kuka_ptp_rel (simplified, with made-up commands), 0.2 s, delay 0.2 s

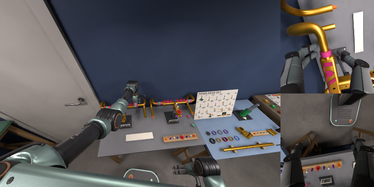R joints -40 14 128 12 -88 -85, 203 -271 944, -2 2 -100, -6 100 2, 126, tips 0 -75 146, 12 74 147, -12 74 147. L joints 48 -12 36 0 -85 5, 626 85 1001, -2 -14 -99, -100 6 2, 50, tips 0 34 146, 12 -33 146, -12 -32 147. Torso joints 932. Base. Head 6 47. Camera 132 8 1693, 68 7 -73, 11 -99 0

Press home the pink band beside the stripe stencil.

L: PTP_REL {A1 -1.62, A2 -0.13, A3 4.75, A4 -0.04, A5 -2.36, A6 -8.07}
L: GRIP(49.7)
